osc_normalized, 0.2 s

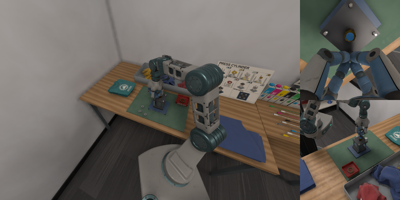R 523 18 167, 0 0 -100, -85 53 0, 6, tips 0 -13 158, 13 0 158, 0 13 158, -13 0 158. Base. Camera 16 149 733, 64 -12 -76, -18 -98 0

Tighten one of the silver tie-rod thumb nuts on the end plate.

[0.001, 0.001, -0.017, 0.003, 0.002, 0.512, 0.94, 0.000, 0.000, 0.000, 0.000, 0.000, 0.000, 0.000, 0.000, 0.000, 0.000, 0.000, 0.000, 0.000, 0.000, 0.000]
